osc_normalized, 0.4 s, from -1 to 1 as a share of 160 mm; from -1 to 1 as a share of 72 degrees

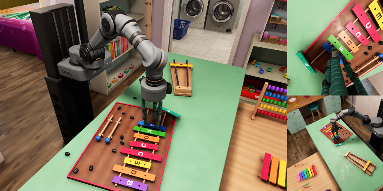R 614 -205 54, 1 2 -100, 17 -99 -2, 47. Base. Camera 877 -822 665, -36 73 -58, 89 46 2

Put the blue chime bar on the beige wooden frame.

[-0.009, 0.004, -0.045, 0.183, 0.031, -0.016, 0.27, 0.000, 0.000, 0.000]
